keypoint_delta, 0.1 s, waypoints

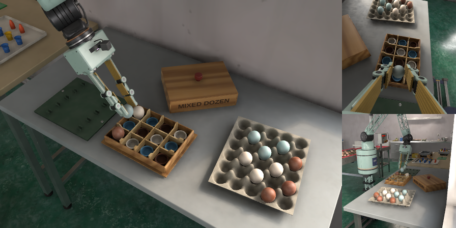R -144 762 772, 49 83 -28, -50 0 -87, 39. Base. Camera 876, 0 72 69, 100 -1 0

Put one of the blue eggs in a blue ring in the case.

R500512500498499496502499504 B500500500
